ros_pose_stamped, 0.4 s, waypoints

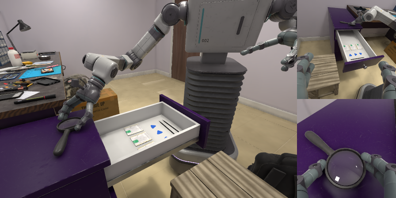R 662 -539 152, 71 -31 -63, -33 -94 9, 74, tips 0 -50 146, 12 37 146, -12 45 147. L 448 80 345, 33 -79 -52, -89 -44 11, 126, tips 0 75 145, 12 -74 147, -12 -74 147. Camera 1001 -160 423, -88 -24 -42, -25 97 -3
right_pose: {position: {x: 0.6625, y: -0.5391, z: 0.1522}, orientation: {x: 0.892, y: -0.135, z: 0.417, w: 0.112}}
right_gripper: {position: 0.0738}
right_thumb: {thumb_x: 0.0000, thumb_y: -0.0498, thumb_z: 0.1457}
right_index: {index_x: 0.0115, index_y: 0.0369, index_z: 0.1464}
right_middle: {middle_x: -0.0115, middle_y: 0.0454, middle_z: 0.1465}
left_pose: {position: {x: 0.4478, y: 0.0800, z: 0.3447}, orientation: {x: 0.754, y: -0.436, z: 0.391, w: 0.297}}
left_gripper: {position: 0.1261}
left_thumb: {thumb_x: 0.0000, thumb_y: 0.0752, thumb_z: 0.1454}
left_index: {index_x: 0.0115, index_y: -0.0741, index_z: 0.1465}
left_middle: {middle_x: -0.0115, middle_y: -0.0741, middle_z: 0.1465}

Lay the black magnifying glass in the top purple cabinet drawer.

right_pose: {position: {x: 0.6557, y: -0.5299, z: 0.1858}, orientation: {x: 0.892, y: -0.138, z: 0.415, w: 0.113}}
right_gripper: {position: 0.0470}
right_thumb: {thumb_x: 0.0000, thumb_y: -0.0232, thumb_z: 0.1418}
right_index: {index_x: 0.0115, index_y: 0.0189, index_z: 0.1429}
right_middle: {middle_x: -0.0115, middle_y: 0.0165, middle_z: 0.1424}
left_pose: {position: {x: 0.4478, y: 0.0800, z: 0.3448}, orientation: {x: 0.753, y: -0.436, z: 0.392, w: 0.298}}
